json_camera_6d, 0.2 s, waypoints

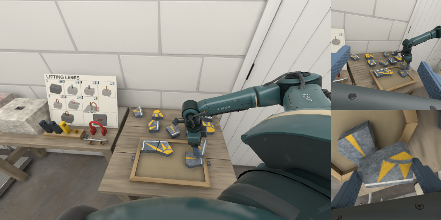R 151 162 601, 29 77 57, 29 -64 71, 79. L -391 83 134, 59 -47 65, 80 37 -46, 110. Base. Head -32 42. Camera 1375, 0 -74 -67
{"right": {"position": [0.151, 0.162, 0.601], "rotation": [-0.912, 0.039, 0.408, 0.291, -0.639, 0.712], "gripper": 0.079}, "left": {"position": [-0.391, 0.083, 0.134], "rotation": [0.024, -0.801, -0.598, 0.804, 0.371, -0.465], "gripper": 0.110}, "base": [0.000, 0.000, 0.000], "head": [-0.557, 0.733]}

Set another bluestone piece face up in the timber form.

{"right": {"position": [0.114, 0.174, 0.588], "rotation": [-0.800, -0.127, 0.586, 0.544, -0.566, 0.619], "gripper": 0.069}, "left": {"position": [-0.391, 0.084, 0.133], "rotation": [0.024, -0.801, -0.598, 0.804, 0.371, -0.465], "gripper": 0.110}, "base": [0.000, 0.000, 0.000], "head": [-0.554, 0.733]}
